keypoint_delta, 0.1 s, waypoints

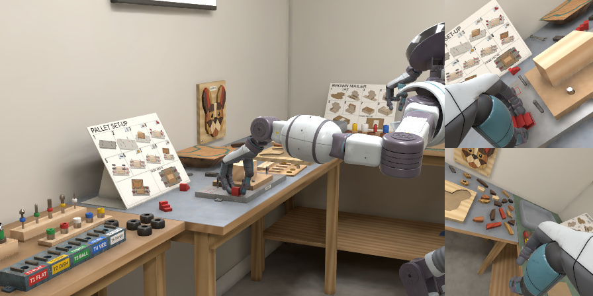R 818 332 2838, 0 100 -1, -63 1 77, 14, tips 22 34 153, 23 82 155, 8 55 93. L 47 514 2013, -2 100 2, 87 2 -49, 25, tips 22 -36 153, 34 -81 154, 9 -80 155. Base. Camera 555, 0 18 98, 100 1 0

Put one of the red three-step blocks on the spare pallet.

R499500498504499499499499506t499500500i500500500m500500499 L500480500504500498496500502t500503500i500497500m500497500 B500500500
